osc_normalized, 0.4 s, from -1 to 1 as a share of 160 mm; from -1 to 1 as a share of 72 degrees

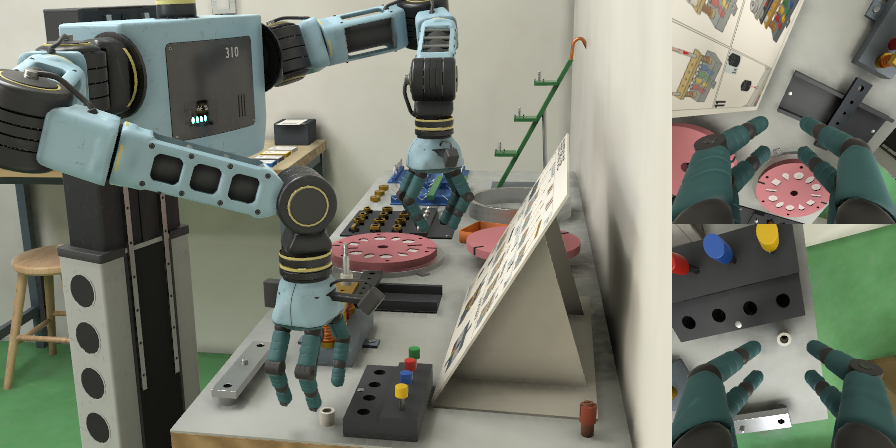R 467 -268 866, 0 0 -100, 14 -99 0, 46, tips 19 -31 131, 19 31 131, -19 31 131, -19 -32 131. L 403 179 951, 0 0 -100, -72 -70 0, 32, tips 19 24 131, 19 -24 131, -19 -23 131, -19 23 131. Base. Camera 1009 -1029 1302, -53 81 -25, 84 54 -4

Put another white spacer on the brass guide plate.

[-0.001, -0.002, -0.168, 0.000, 0.000, 0.000, 0.72, 0.000, 0.108, 0.002, 0.000, -0.102, 0.002, 0.000, -0.101, 0.001, 0.000, 0.104, 0.001, 0.000, 0.000, 0.000, 0.000, 0.000, 0.000, 0.43, 0.000, 0.000, 0.000, 0.000, 0.000, 0.000, 0.000, 0.000, 0.000, 0.000, 0.000, 0.000, 0.000, 0.000, 0.000]
